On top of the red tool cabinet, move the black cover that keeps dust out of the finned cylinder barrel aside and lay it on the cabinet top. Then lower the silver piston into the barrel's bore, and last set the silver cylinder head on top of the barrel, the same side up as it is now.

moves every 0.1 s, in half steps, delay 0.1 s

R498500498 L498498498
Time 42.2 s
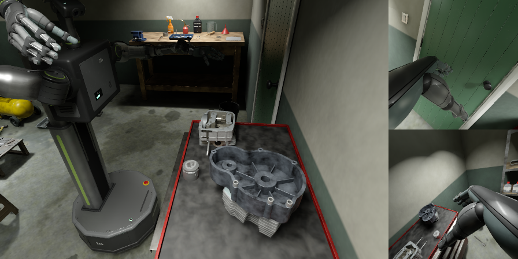C535 R411538402578563506513493401114t518487647i525624648m505625649r485625645l467623622e300529376 L529616617563547438424518437114t518513647i525376648m505376649r485375645l467377622e402617674

hold
Ri501500500r500488501l500497501
Ri502500500m502500500r500451492l502474508
Ri503500500r502430465l507437495
Rm502500500r503442437l509429462
Rr503474445l506455446
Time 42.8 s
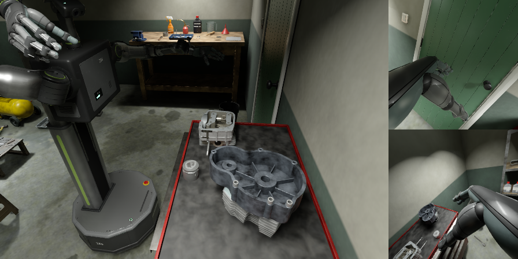C535 R411538403578563506513493401114t518487647i528624649m506625649r486561622l471573626e300529377 L529617617562547438424518437114t518513647i525376648m505376649r485375645l467377622e402617674

Rl501488458
Rl500500484
Ri500499500r500500498l500501493
R501500496504502501500t500503501i500494501m500496500l501501496
R509502494513504501500t500507501i500491501m500493500
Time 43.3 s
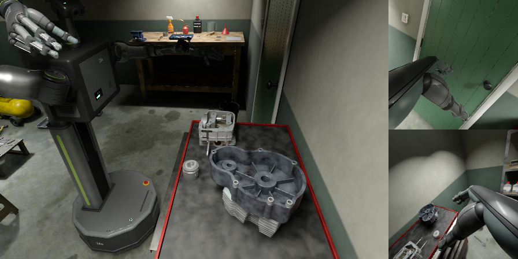C535 R411538403578563506513493401114t518487647i528623649m507625649r488548579l474546573e300529377 L529617617562547438424518437114t518513647i525376648m505376649r485375645l467377622e402617674

R521504493524506505500t500510501i500489500m500490500
R533508490532508507500t500511500i500490500m500490500
R542510488539512508500t500510500i500490500m500489500
R546512487543514509500t500510500i500490500m500489500
R550512486545516508500t500511500i500489500m501489500
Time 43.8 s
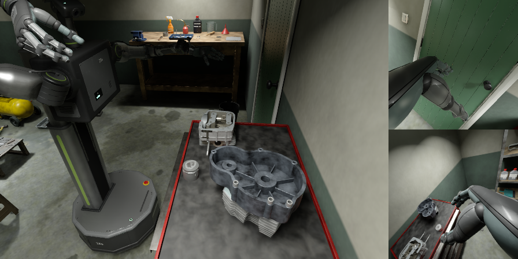C535 R417540401576564514507513401087t518502648i528606649m507609649r488548579l475547571e305525375 L529617617563548438424518437114t518513647i525376648m505376649r485375645l467377622e402617674

R550512486547514508500t500511500i500489500m501489500
R550514486547516508500t500510500i500489500m500489500
R550516486547516510500t500510500i500495500m500489500
R552516486547516510500t500510500i500495500m500495500
R550516486547514508500t500502500i500496500m500495500
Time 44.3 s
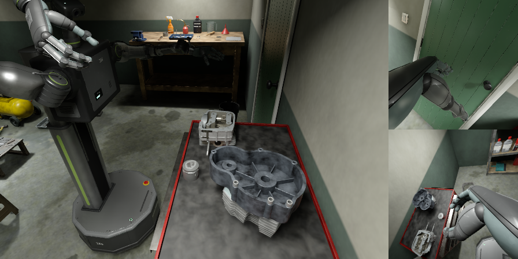C535 R428543400573562527495545411055t518519648i528591649m508591649r488548579l475547571e316519373 L529617617563548438424518437114t518513647i525376648m505376649r485375645l467377622e402617674

R550518486547516508500t500503500m500497500
R550518486545516508500
R550518486545516510500t500510498i500495499m500495499r500500497l500500498
R549518489545514508500t500502500i501500500m500499500r500499500l500500499
R548520487547514508500i500501500m500501500r500500501l501500500
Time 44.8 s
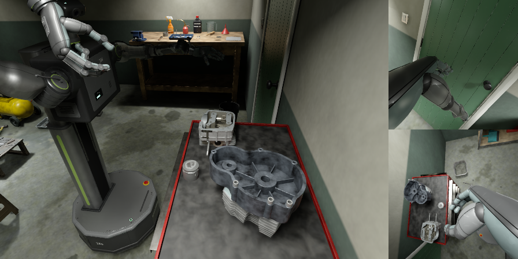C535 R440546398573556539482571432041t518527647i528585649m508586649r488548577l475547570e326516370 L529617617563548438424518437114t518513647i525376648m505376649r485375645l467377622e402617674

R548520487547516508500l500500501
R546520485547516508500m500501500
R546520485547516508500
R544520488547516508500
R546520485547516508500
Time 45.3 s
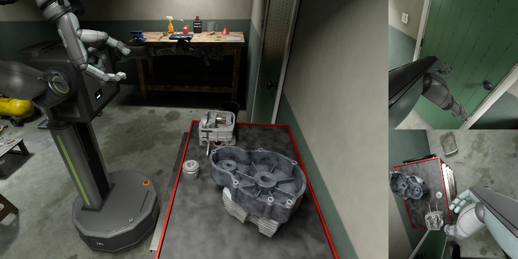C535 R451550396575546548471588463045t518524648i528587649m508588649r488548579l474547571e336517366 L529617617563548438424518437114t518513647i525376648m505376649r485375645l467377622e402617674

R543520484545516508500
R541520482545516506500
R539522483546518506500
R539524483546518506500
R537524481546518506500
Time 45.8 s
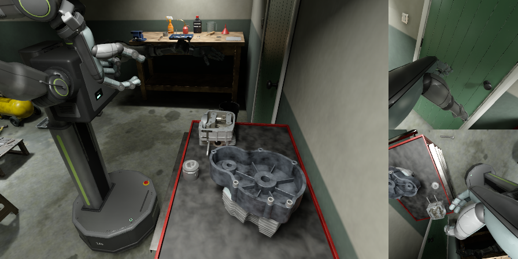C535 R460554393579533552463593497045t518524648i528587649m508588649r488548579l474547571e344520361 L529617617563548438424518437114t518513647i525376648m505376649r485375645l467377622e402617674

R532526480546518506500
R528526481546518506500
R527526482546518506500
R527526482545518506500
R525526482545518506500
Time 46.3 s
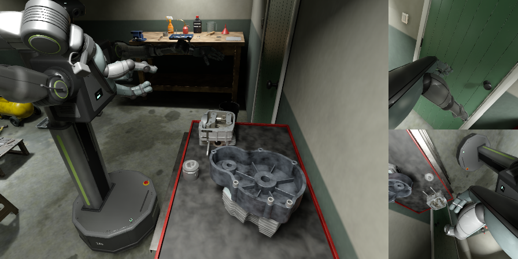C535 R468559390584519551460586533045t518524648i528587649m508588649r488548579l474547571e349527355 L529617617563548438424518437114t518513647i525376648m505376649r485375645l467377622e402616674

R523526482545518506500
R521526483546518506500
R519524483546520506500
R519524483546520506500
R519522485544520504500
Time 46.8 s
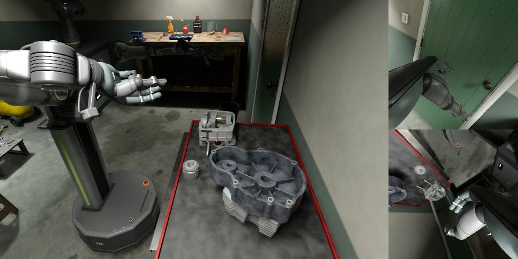C535 R474564386590508543463567564045t518524648i528587649m508588649r488548579l474547571e352536349 L529617617562548438424518437114t518513647i525376648m505376649r485375645l467377622e402616674

R517522486544522504500
R518520488544522504500e499570467
R518520488544522504500e497576468
R518520488544524504500e501540485
R518520490543524507500e500524490
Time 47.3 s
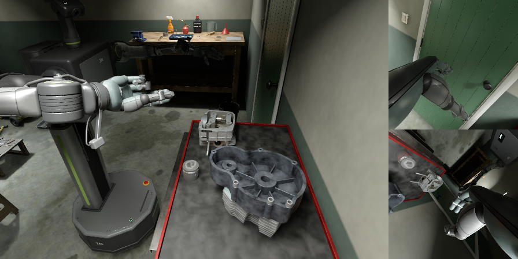C535 R480569382595500530473542587045t518524648i528587649m508588649r488548579l474547571e352549343 L529616617562548438424518437114t518513647i525376648m505376649r485375645l467377622e402616674

R518518490543526507500e498524492
R517518492543526507500e497540486
R514518491543526507500e496562482
R514520491541526509500e497576480
R516518490541524509500e499582476
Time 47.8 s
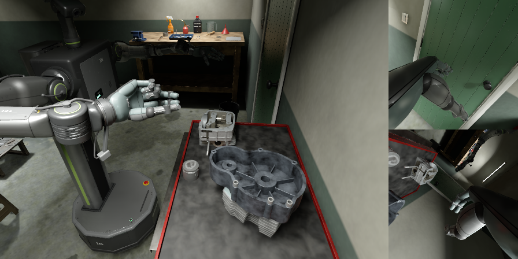C535 R485573379599498511489511599045t518524648i528587649m508588649r488548579l474547571e352557340 L529616617563548438424518437114t518513647i525376648m505376649r485375645l467377622e402616674

R517518492541524509500
R513512493534520506500
R505508497
hold
hold
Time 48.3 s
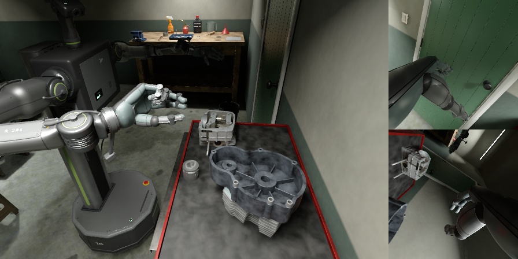C535 R489577377600503497503487599045t518524648i528587649m508588649r488548579l474547571e352571336 L529616617563548438424518437114t518513647i525376648m505376649r485375645l467377622e402616674

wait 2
R496498499502502502500
R501504496513508505500
R509510494527516508500
R514514491535522510500
R518516490540524511500
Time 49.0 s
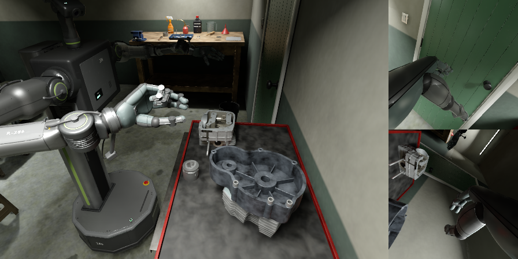C535 R490577377600506494507481598045t518524648i528587649m508588649r488548579l474547571e352575336 L529617617563548438424518437114t518513647i525376648m505376649r485375645l467377622e402616674

R518514488537524510500
R518512488533520509500
R516510488531520509500
R517510486533520511500
R521512483538522512500
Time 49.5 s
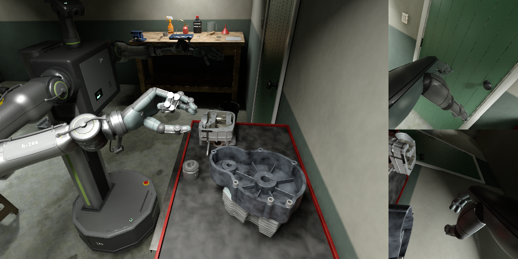C535 R495581374597517481525458587045t518524648i528587649m508588649r488548579l474547571e356589335 L529616617563548438424518437114t518513647i525376648m505376649r485375645l467377622e402616674

R524512478540522513500
R527514475540522515500
R531516472541522517500
R532518470541520519500
R536520469541518519500
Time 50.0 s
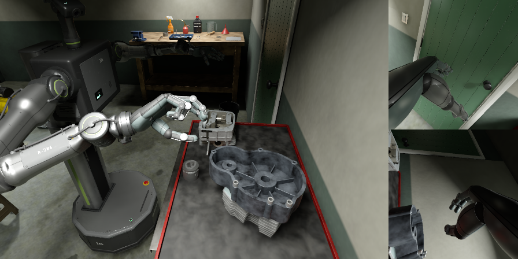C535 R500585368590534473543440567045t518524648i528587649m508588649r488548579l474547571e364602336 L529617617563548438424518437114t518513647i525376648m505376649r485375645l467377622e402616674

R538522467542516521500
R538522467540514524500
R539522464541512526500
R539522464541508526500
R541524464541508526500
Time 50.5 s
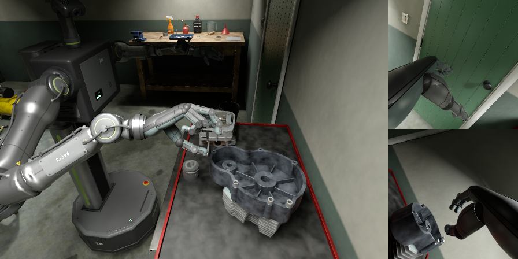C535 R508591362580556477560432542045t518524648i528587649m508588649r488548579l474547571e376611338 L529617617563548438424518437114t518513647i525376648m505376649r485375645l467377622e402616674

R543524463543506525500
R543522463541506526500
R541522464541504526500
R538522467536504524500
R531520472532504521500
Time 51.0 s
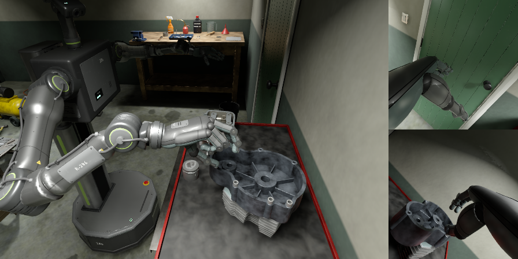C535 R517597355566575494574436519045t518524648i528587649m508588649r488548579l474547571e389615342 L529617617563548438424518437114t518513647i525376648m505376649r485375645l467377622e402616674

R524516480522504517500
R514508489515504511500
hold
hold
hold
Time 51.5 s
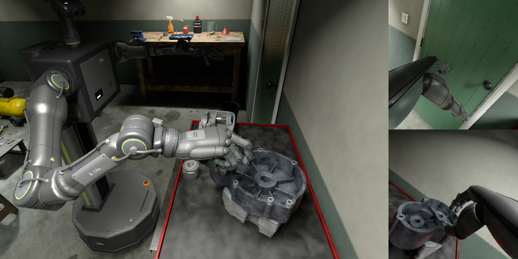C535 R522601351557582505582443507045t518524648i528587649m508588649r488548579l474547571e398615345 L529617617563548438424518437114t518513647i525376648m505376649r485375645l467377622e402616674

hold
hold
R496496499
hold
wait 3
R500520500494502499500
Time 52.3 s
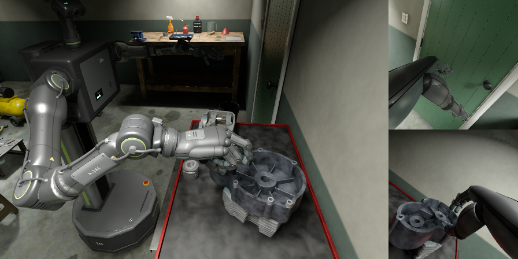C535 R522601351557582505582443507045t518524648i528587649m508588649r488548579l474547571e398615345 L529616617563548438424518437114t518513647i525376648m505376649r485375645l467377622e402616674

R500542502491504498500
R500562502489504498500
R500570500
R500564500
R498554500
